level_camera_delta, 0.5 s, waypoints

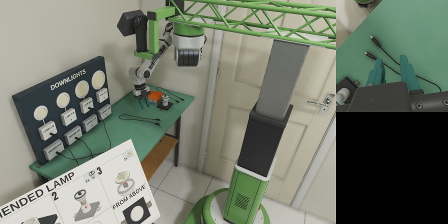R -125 807 1278, 21 97 -11, -84 12 -54, 28. Base. Camera 961, 1 55 83, 100 -2 0

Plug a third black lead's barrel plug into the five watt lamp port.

R549580524479444496500 B500500500
